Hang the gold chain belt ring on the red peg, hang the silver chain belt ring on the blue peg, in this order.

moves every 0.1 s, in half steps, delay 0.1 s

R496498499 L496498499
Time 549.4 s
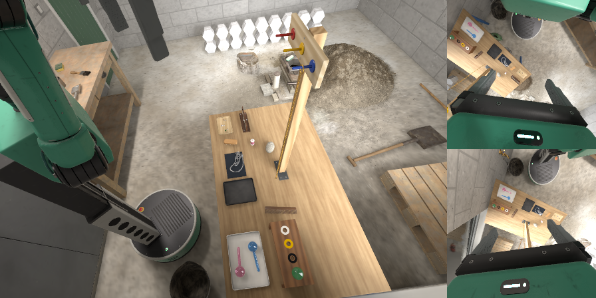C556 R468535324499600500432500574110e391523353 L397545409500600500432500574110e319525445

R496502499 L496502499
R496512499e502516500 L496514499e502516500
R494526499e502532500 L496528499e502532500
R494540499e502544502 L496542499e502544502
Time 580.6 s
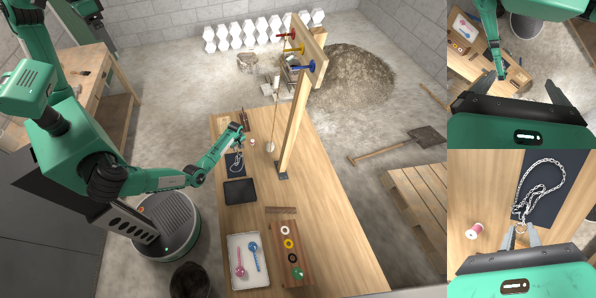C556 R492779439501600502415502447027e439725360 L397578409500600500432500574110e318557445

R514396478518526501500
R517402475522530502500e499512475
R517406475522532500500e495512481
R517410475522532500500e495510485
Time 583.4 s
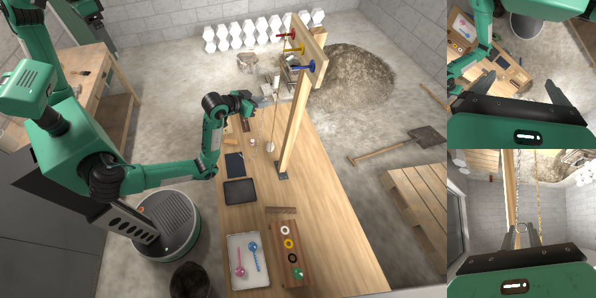C556 R527633392583536542452508588027e459701363 L397578409500600500432500574110e318557445

R522384457515528476500
R522386457515528474500
R520390457515528476500
R515402462512524478500
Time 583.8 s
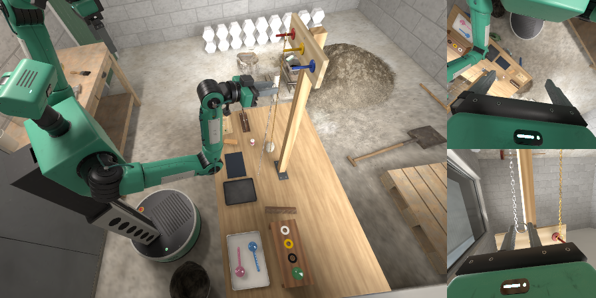C556 R532609383595517527472504596027e465689364 L397578409500600500432500574110e318557445

R510416467510520481500
R506440477507514487500
R503458484506510491500
R500478492
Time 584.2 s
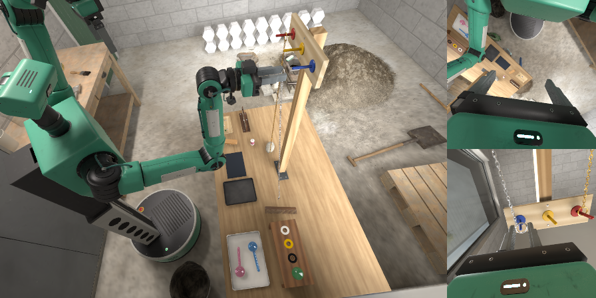C556 R535594377599505515485500599027e468682364 L397578409500600500432500574110e318557445

R496490497
hold
hold
hold
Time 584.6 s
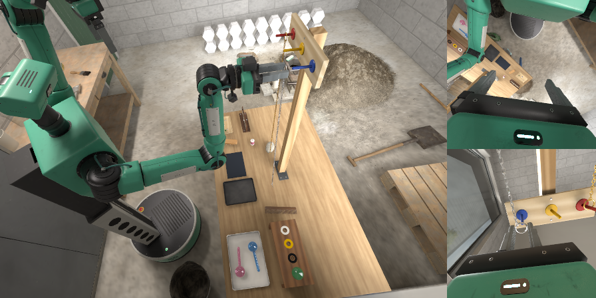C556 R536592377599504514486500599027e468681364 L397578409500600500432500574110e318557445

hold
hold
R494498501
hold
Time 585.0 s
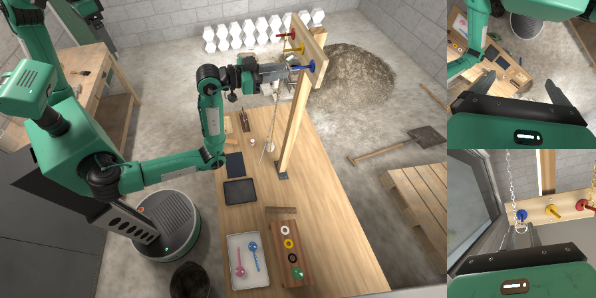C556 R536593377599504514486500599027e468681364 L397578409500600500432500574110e318557445

hold
hold
hold
hold
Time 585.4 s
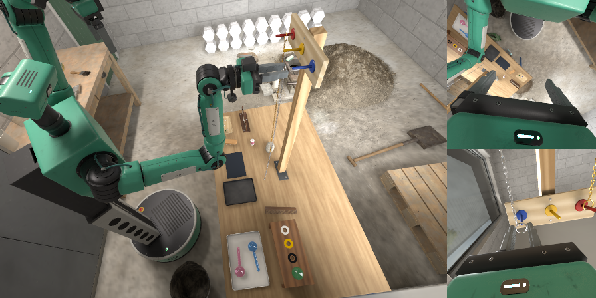C556 R535593377599504514486500599027e468682364 L397578409500600500432500574110e318557445

hold
hold
hold
hold
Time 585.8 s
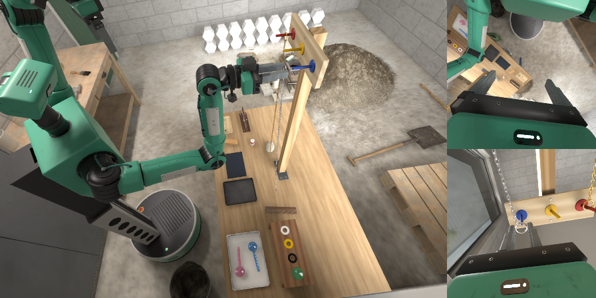C556 R535593377599504514486500599027e468682364 L397578409500600500432500574110e318557445

hold
hold
hold
hold
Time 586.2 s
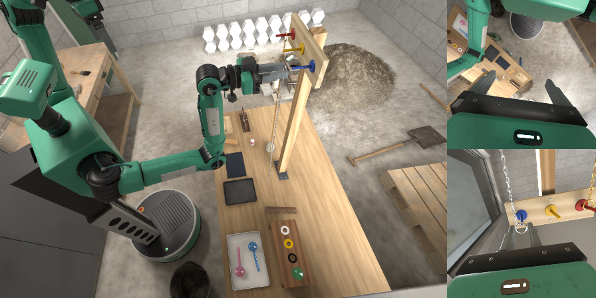C556 R535593377599504514486500599027e468682364 L397578409500600500432500574110e318557445

hold
hold
hold
hold
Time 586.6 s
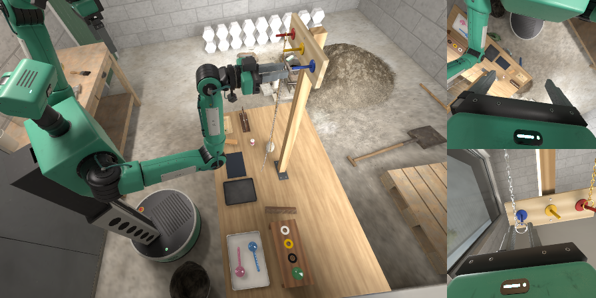C556 R535593377599504514486500599027e468682364 L397578409500600500432500574110e318557445

hold
hold
hold
hold
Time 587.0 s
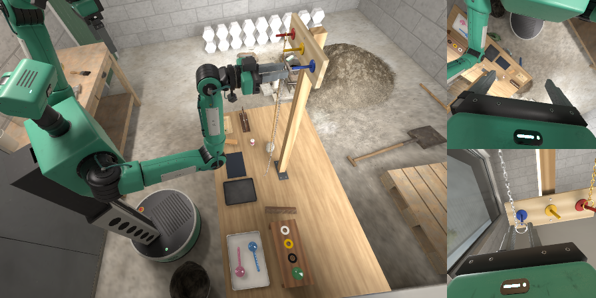C556 R535593377599504514486500599027e468682364 L397578409500600500432500574110e318557445

hold
hold
hold
hold
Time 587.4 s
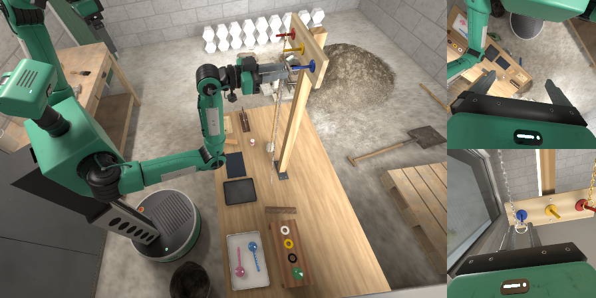C556 R535593377599504514486500599027e468682364 L397578409500600500432500574110e318557445

hold
hold
R507496503
R521496506
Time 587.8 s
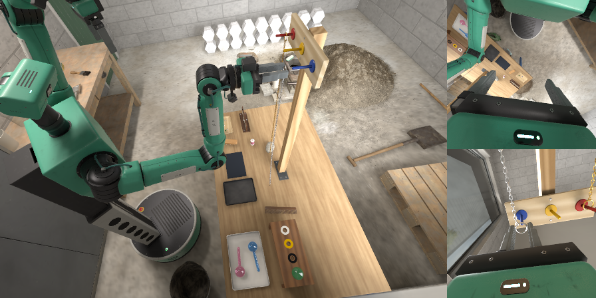C556 R536593377599504514486500599027e468681364 L397578409500600500432500574110e318557445

R533498506
R537500507
R540500505
R538500505
